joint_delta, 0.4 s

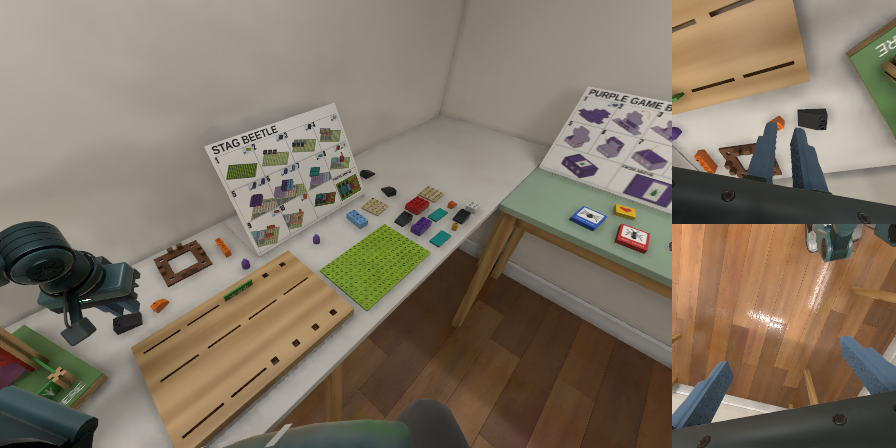R joints 38 111 -32 133 -72 84 -150, 271 -388 281, 1 1 -100, 0 100 1, 110. L joints 91 107 -113 126 63 -63 56, 297 471 116, 23 13 -97, -49 87 0, 16. Torso joints 406. Base. Camera 110 23 582, 72 20 -66, 27 -96 0

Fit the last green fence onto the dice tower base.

L476359515445567565256500 B500500500
